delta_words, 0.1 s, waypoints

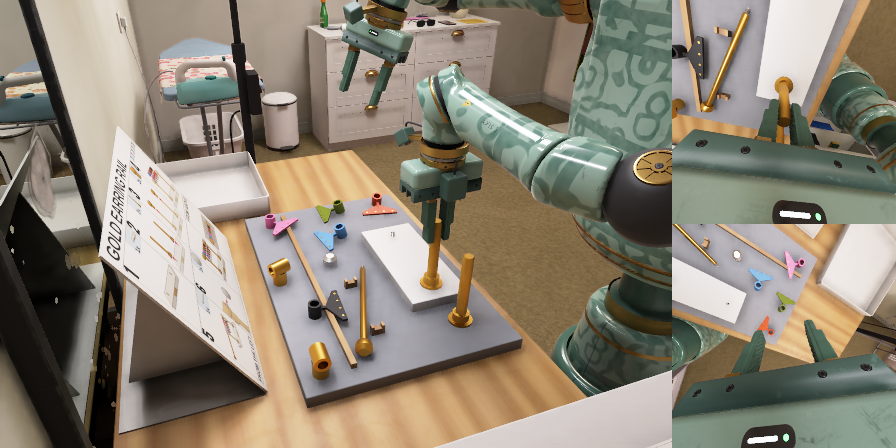R 38 256 909, -31 95 1, -82 -27 51, 55. L 147 409 660, 0 100 0, 94 0 34, 16. Base. Camera 1387, -1 51 86, 100 2 0

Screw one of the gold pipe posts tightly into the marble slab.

R right 0 L up 1 away 1 cw 27 close 4 B500500500
